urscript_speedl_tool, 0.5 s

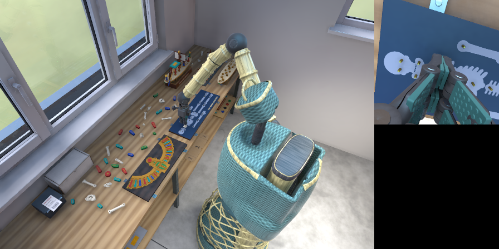R -12 1298 1231, -1 100 0, 49 1 87, 0. Base. Camera 1348, 1 73 68, 100 -1 0

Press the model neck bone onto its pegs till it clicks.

speedl(in_tool([0.000, 0.001, 0.039, 0.00, 0.00, 0.00]), a=5)
rq_move(255)
set_base([0.000, 0.000, 0.000])
